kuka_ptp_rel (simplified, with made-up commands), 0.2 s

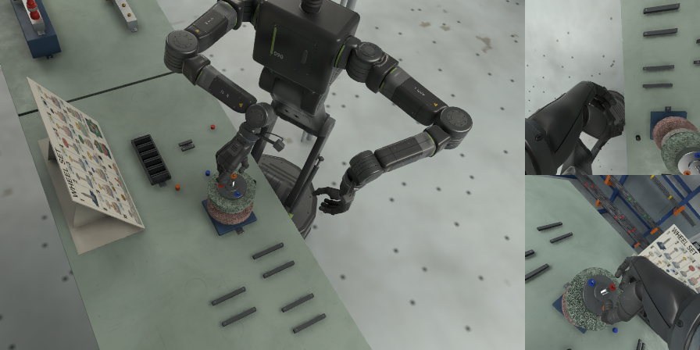R joints 93 5 -97 93 55 -90 106, 484 64 1054, 3 4 -100, 97 -26 2, 32, tips 15 15 109, 16 79 109, 6 43 75, -10 40 66, -21 39 60. L joints 88 78 -90 111 97 -79 125, 393 320 1047, 8 -75 -66, 1 -66 75, 40, tips 15 -19 124, 21 -74 125, 4 -75 125, -12 -75 122, -28 -77 109. Torso joints 389. Base. Camera 1213 455 2294, -53 -21 -82, -52 85 11

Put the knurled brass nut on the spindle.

R: GRIP(42.6)
R: SET_thumb({thumb_x 2.5, thumb_y -8.8, thumb_z 10.5})
R: SET_index({index_x 1.5, index_y 11.6, index_z 11.3})
R: SET_middle({middle_x -1.0, middle_y 7.0, middle_z 22.6})
L: GRIP(40.0)
